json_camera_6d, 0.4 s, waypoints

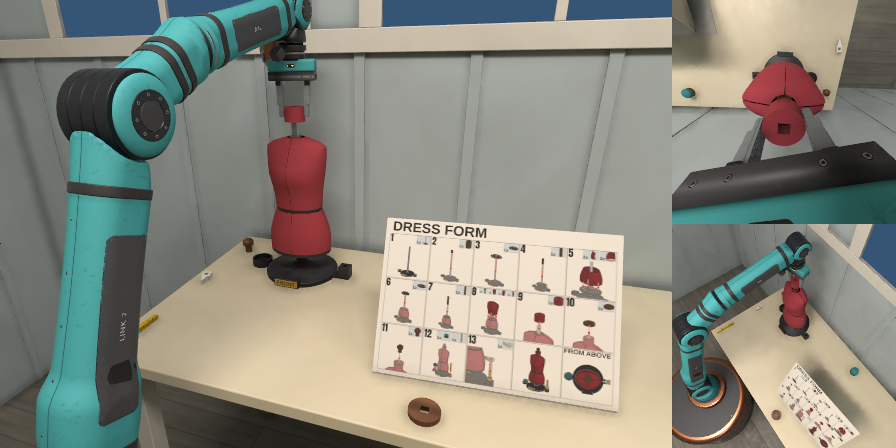R -102 -277 1082, 1 93 37, -100 -1 7, 50. Base. Camera 582, -2 -93 -37
{"arm": {"position": [-0.102, -0.277, 1.082], "rotation": [-0.074, 0.366, -0.927, -0.997, -0.014, 0.074], "gripper": 0.050}, "base": [0.000, 0.000, 0.000]}

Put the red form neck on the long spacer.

{"arm": {"position": [-0.102, -0.262, 1.089], "rotation": [-0.074, 0.366, -0.928, -0.997, -0.014, 0.074], "gripper": 0.041}, "base": [0.000, 0.000, 0.000]}
